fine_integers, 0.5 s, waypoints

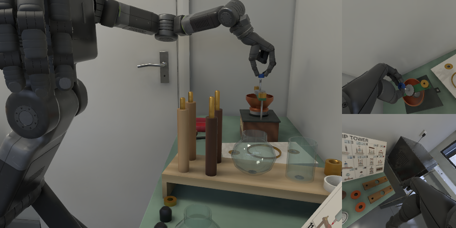R 288 -501 348, 0 0 -100, 50 -87 0, 96, tips 15 -12 123, 21 106 124, 4 106 125, -13 107 122, -28 104 102. L 589 279 242, 0 0 -100, -99 -17 0, 13, tips 15 -33 124, 24 -61 125, 6 -61 125, -10 -43 56, -22 -42 51. Base. Camera 440 -759 377, -15 95 -26, 99 15 -3
28796,-50058,34824,-30304,-8145,30,9600,1496,-1203,12307,2110,10564,12424,396,10632,12533,-1254,10668,12163,-2815,10435,10223,58860,27936,24228,23979,-20204,-9,1258,1523,-3343,12361,2398,-6078,12526,579,-6124,12467,-970,-4274,5600,-2189,-4154,5113,0,0,0

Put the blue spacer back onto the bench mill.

28800,-50064,34822,-30304,-8147,37,9600,1492,-1201,12307,2112,10562,12425,393,10631,12533,-1256,10666,12164,-2816,10434,10224,58661,27952,23665,23447,-20823,-18,22,1664,-4753,11932,2259,-5312,12289,564,-5440,12189,-980,-4232,5611,-2131,-4086,5136,2,-9,-7
